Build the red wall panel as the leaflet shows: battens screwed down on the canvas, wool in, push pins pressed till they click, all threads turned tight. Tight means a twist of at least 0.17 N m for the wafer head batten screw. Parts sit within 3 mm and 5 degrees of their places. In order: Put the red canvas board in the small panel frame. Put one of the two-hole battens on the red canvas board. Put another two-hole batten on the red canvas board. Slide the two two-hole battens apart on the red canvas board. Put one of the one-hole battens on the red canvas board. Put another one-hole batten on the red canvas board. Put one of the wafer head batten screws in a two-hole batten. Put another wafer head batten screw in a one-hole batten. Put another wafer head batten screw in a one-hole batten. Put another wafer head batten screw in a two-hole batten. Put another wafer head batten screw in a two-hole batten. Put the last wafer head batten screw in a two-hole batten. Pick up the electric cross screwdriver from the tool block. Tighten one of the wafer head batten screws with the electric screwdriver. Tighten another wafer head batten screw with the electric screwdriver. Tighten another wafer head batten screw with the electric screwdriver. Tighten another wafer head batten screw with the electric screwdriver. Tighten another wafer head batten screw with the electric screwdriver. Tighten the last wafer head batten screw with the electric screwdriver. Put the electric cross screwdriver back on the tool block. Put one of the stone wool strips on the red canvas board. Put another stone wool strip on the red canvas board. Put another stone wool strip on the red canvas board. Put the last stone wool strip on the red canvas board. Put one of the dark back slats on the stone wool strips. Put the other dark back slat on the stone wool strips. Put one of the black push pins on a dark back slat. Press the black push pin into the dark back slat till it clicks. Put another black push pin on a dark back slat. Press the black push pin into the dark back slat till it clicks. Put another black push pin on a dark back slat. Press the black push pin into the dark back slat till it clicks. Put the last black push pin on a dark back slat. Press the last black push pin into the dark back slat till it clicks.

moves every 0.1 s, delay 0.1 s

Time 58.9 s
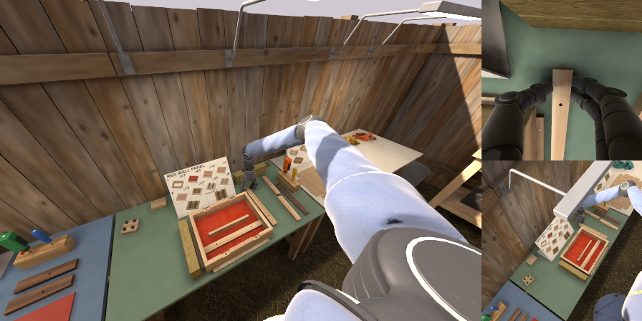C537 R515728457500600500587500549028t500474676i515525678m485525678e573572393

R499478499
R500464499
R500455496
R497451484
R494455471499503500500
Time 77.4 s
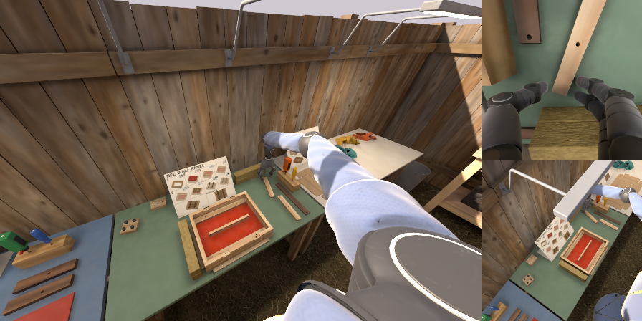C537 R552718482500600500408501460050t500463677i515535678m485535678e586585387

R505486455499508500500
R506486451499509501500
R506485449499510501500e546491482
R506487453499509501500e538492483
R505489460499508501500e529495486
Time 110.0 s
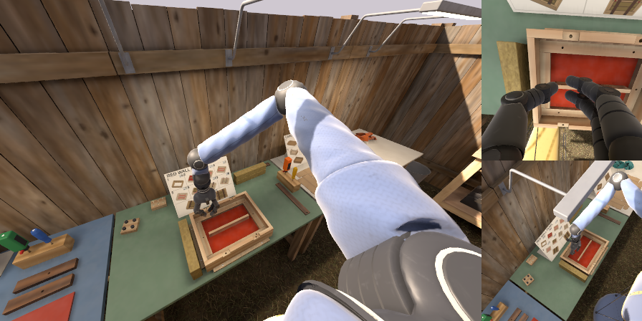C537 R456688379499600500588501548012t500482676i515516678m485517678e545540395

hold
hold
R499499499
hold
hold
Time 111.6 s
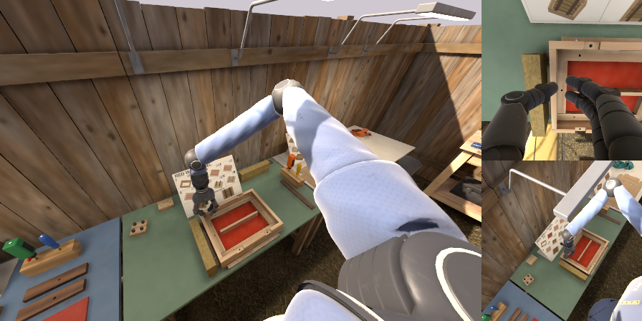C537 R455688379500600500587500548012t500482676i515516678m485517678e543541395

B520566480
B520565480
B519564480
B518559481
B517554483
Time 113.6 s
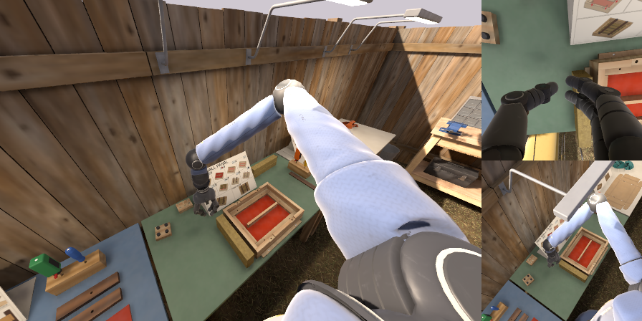C537 R456688379500600500588500548012t500482676i515516678m485517678e544541395

Rt500495502i500505502m500504502
Rt500477507i500524506m500523506
Rt500454507i500545506m500543506
Rt500442501i500555502m500559500
Rt500449493i500545496m500544496
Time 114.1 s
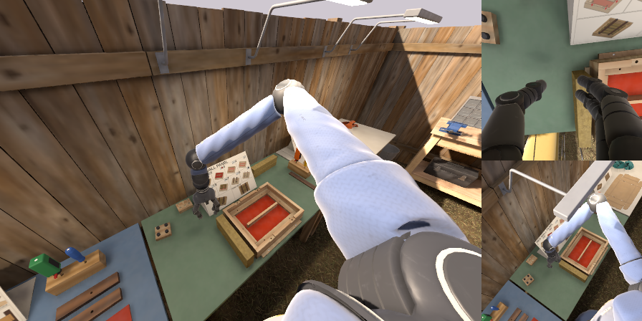C537 R456688379500600500588500548097t500439684i515558685m485558685e544541395

Ri500532493m500533493
Rt500486495m500516495
hold
Rm500502499
R495502498500502500500t500509500i500492499m500492500
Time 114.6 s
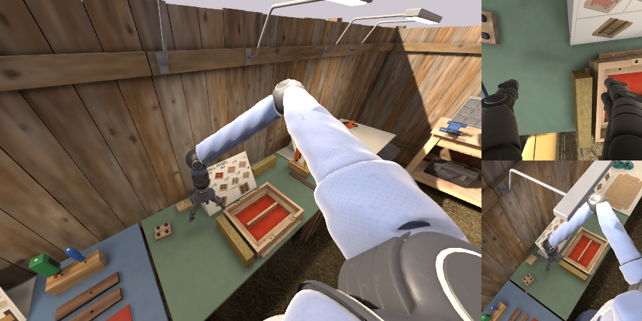C537 R456688379500600500588500548152t500408677i515589679m485589678e544541395

R489507497500504500500t500512500i500489499m500488500
R478515499500507500500t500511499i500490499m500489499
R466521503500510500500t500509499i500490499m500490499
R457525511500512500500t500507500i500488500m500489500
R453526522501513500500t500506500i500488500m500488500
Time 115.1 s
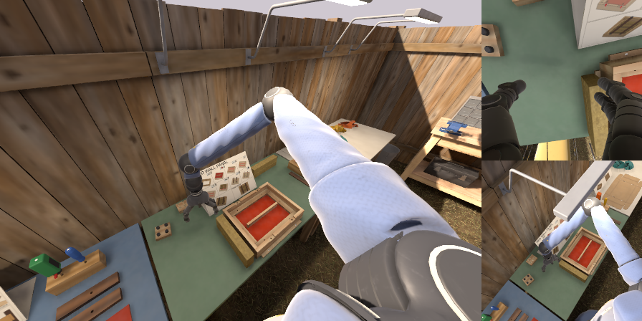C537 R442697381500600499594500535125t500424677i515572678m485572678e531550394

R453523531501512500500t500506500i500488500m500488500
R454520536501511501500t500507500i500488500m500488500e457523492
R458517539501509501500t500508500i500488500m500488500e461522490
R462514538502508501500t500508500i500488500m500488500e463521489
R466511537502507501500t500509500i500488498m500488498
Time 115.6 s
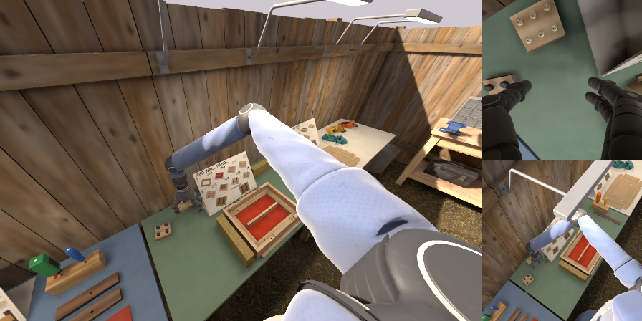C537 R418709401501600499599500515093t500436677i515552678m485552678e510562389

R469510536502505501500t500509500i500488492m500488492
R471508535501505501500t500510500i500488487m500488487
R474508531501505500500t500510500i500488485m500488485
R485505524502503500500t500510498i500489490m500489490
R499502517t500512490i500490495m500489495
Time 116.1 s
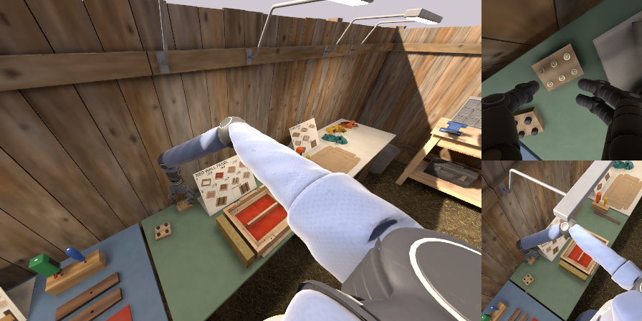C537 R406714416501600499600499508061t500450676i515533662m485533662e494571382

R508499511502501501500t500512485i500491498m500491498
R509498506t500512485
R505498502t500510491i500495500m500495500
Rt500508496i500495500m500495500
Rt500506499
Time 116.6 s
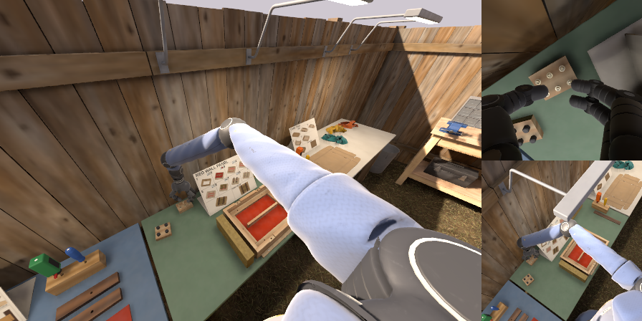C537 R408714420500600500600500507032t500469659i515523660m485523660e496571383

Rt500505500i500497500
Rt500507500
hold
Rt500505500
Rt500502499i500497499m500497499
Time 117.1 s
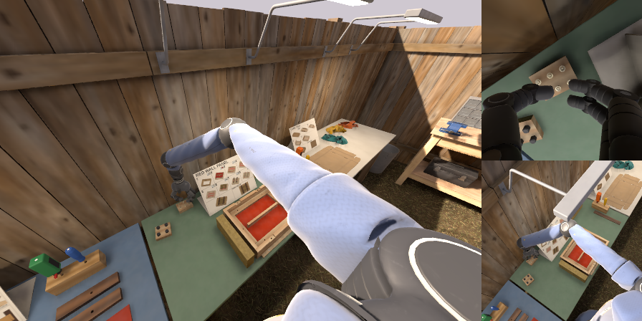C537 R409714420500600500600500507021t500477658i515520660m485520660e496571383

Rt500501500i500500501m500499500
R501498497t500502499i500498499m500497499
Rt500500501i500501500m500501500
Ri500501500m500501501
hold
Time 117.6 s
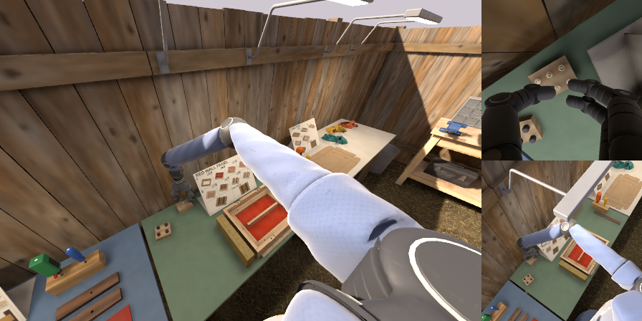C537 R409714420500600500600500507019t500478659i515520660m485520660e497570383

hold
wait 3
R499501507
R498503515
R498507521
R497510522
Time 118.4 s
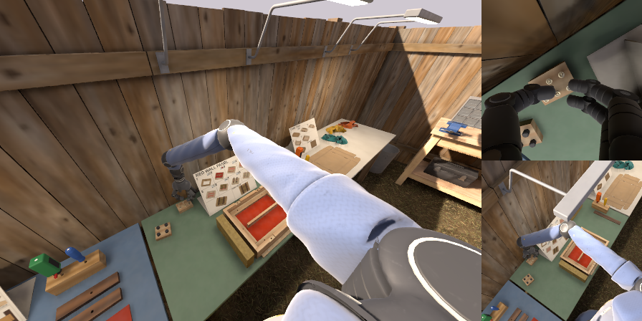C537 R408716426500600500600500507019t500478659i515520660m485520660e493573382

R498514515500500500500
R499515505
R500513499
R501509498
R501507498
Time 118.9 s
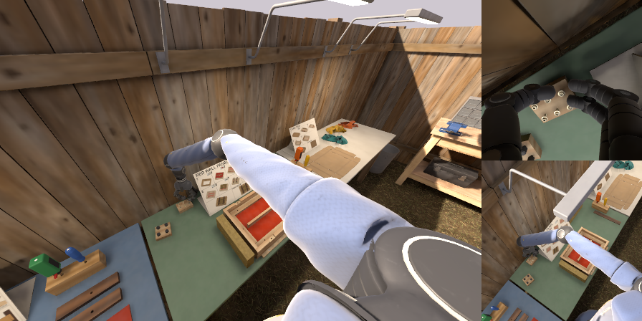C537 R408724430500600499600500507019t500478659i515520660m485520660e488581378

R500504499
R500502499
hold
hold
Rt500505500i500496500m500496500
Ri500495500m500495500
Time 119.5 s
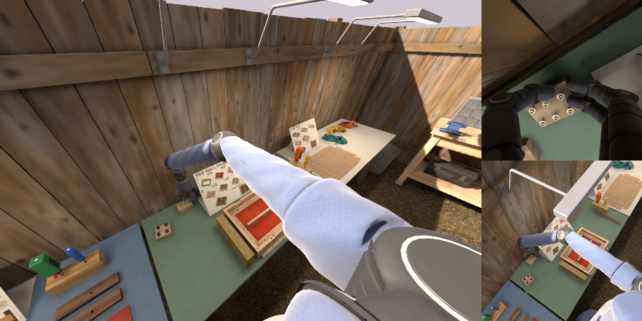C537 R408725430500600500600500507015t500481659i515518660m485518660e488582378

Rt500505500i500495500m500495500
Rt500504500i500496500m500496500
Rt500500499i500499499m500499499
Rt500500499m500499499
Rt500500499i500499500m500498499
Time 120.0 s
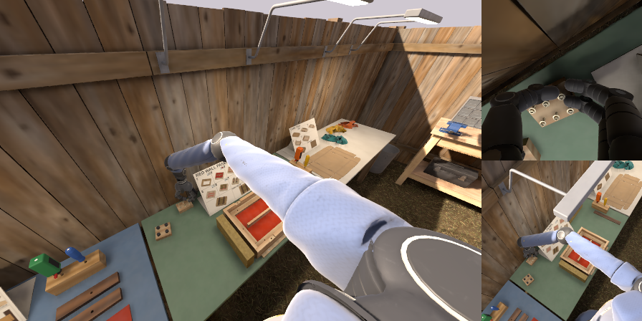C537 R408725430500600500600500507008t500484658i515514659m485514660e488582377

R500498498
Rm500499500
hold
Rt500501500
Rm500499500
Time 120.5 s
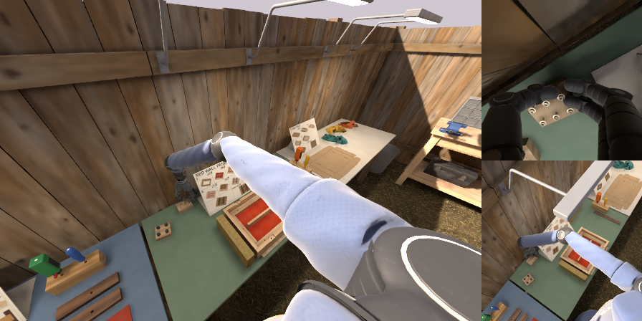C537 R408725430500600500600500507007t500484658i515513660m485514660e488582378

R500493498
R500487498e498501500
R500481499m500498499
R502477497
R504474488500498500500
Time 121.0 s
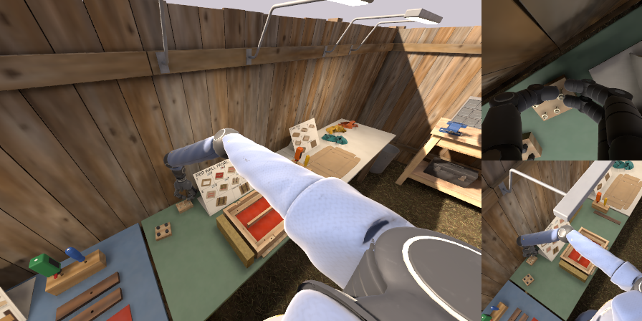C537 R408718430500600500600500507007t500484658i515513660m485514660e491577380

R507474475500496499500
R513473460500494499500e530486515
R517472446499492500500
R521472441499491500500
R524473441499490499500
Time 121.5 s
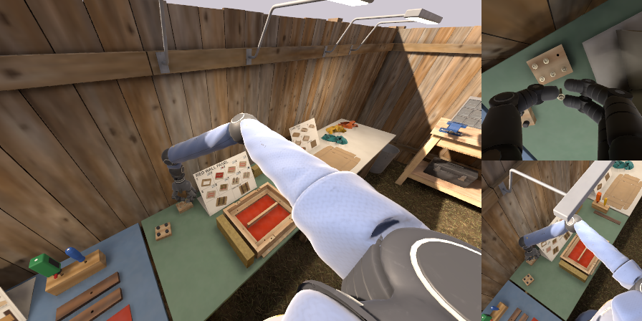C537 R415705409499600501598500519007t500484658i515513660m485513660e509565389

R532477444499489499500
R543482449498489499500
R553488459498489499500
R560494468498490499500
R565499476498490499500
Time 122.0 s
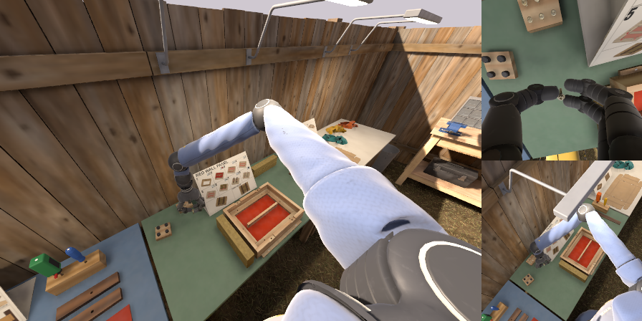C537 R439696386499600501593500537007t500484658i515513660m485513660e533556394

R568503479499490499500e557494505
R568504481499491499500e557494502
R566503481499491499500
R566503481499490499500
R567502481499490499500
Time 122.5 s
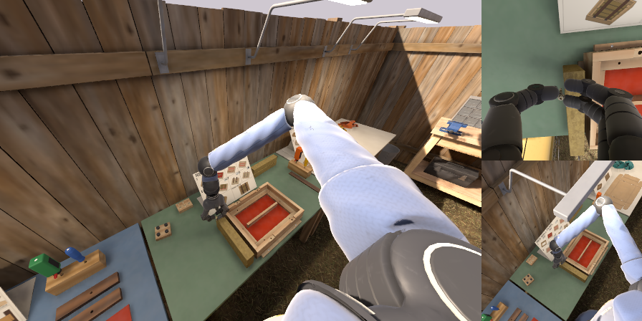C537 R474698376500600501585500553007t500484658i515513660m485513660e563553395

R566502481499491499500
R567503482499491499500e561498488
R566503482500491499500
R565502482500491499500
R565502481499491499500
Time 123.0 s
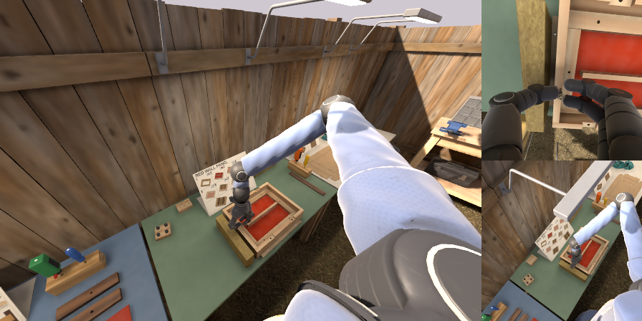C537 R512700366500600500573500568007t500484658i515513660m485513660e596553388

R562503482499491500500
R551508485500493500500
R538514488500495499500e549527474
R521517494500497499500e534532480
R510518497e518528487
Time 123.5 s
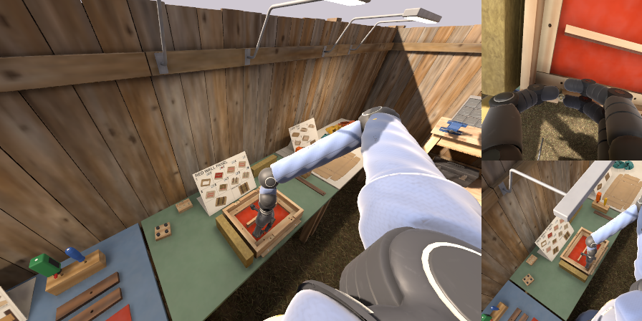C537 R532705361500600500566500575007t500484658i515513660m485513660e622562376

R502514499e507520493
R500509498e507513495
R500503498e505506496
Re505502497
hold
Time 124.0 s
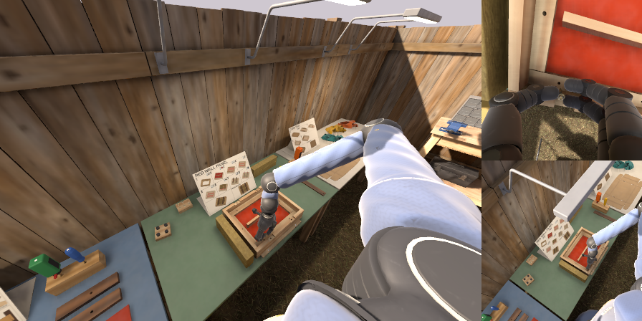C537 R533711361500600500566500575007t500484658i515513660m485513660e625568374

R499498499
hold
hold
hold
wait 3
R498503499498499501500
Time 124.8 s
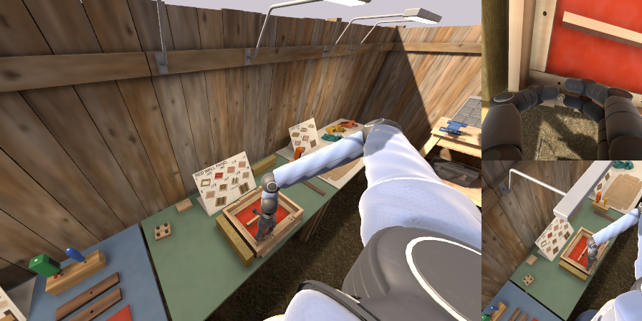C537 R533711361500600500566500575007t500484658i515513660m485513660e625568374

R497507500496499501500
R497509500496499501500
R497509499497499501500
R498507499498500501500
R499505498
